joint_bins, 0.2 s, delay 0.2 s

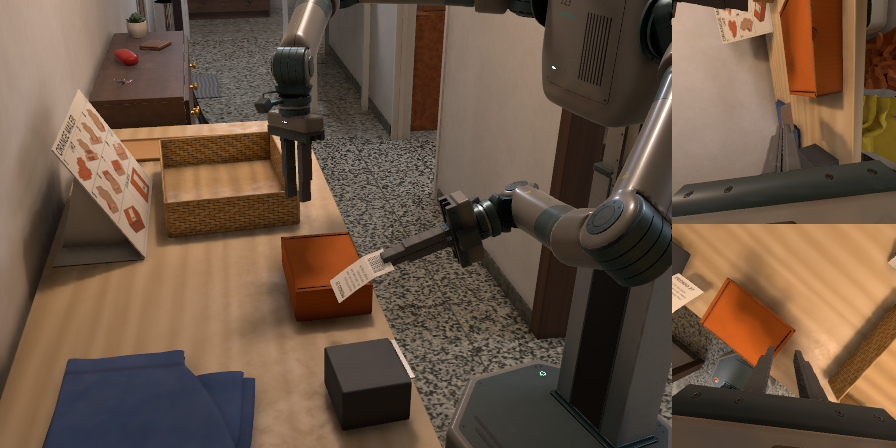R joints 92 38 -110 96 92 -63 38, 633 -195 162, 3 14 -99, 32 -94 -12, 36. L joints 59 34 -114 127 -28 -92 14, 565 97 147, 94 -15 -31, -31 5 -95, 0. Torso joints 797. Base. Camera 1075 1108 788, -33 -83 -45, -93 37 0

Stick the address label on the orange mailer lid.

128 128 128 128 128 128 128 72 126 106 133 113 133 123 126 0 128 128 128 128
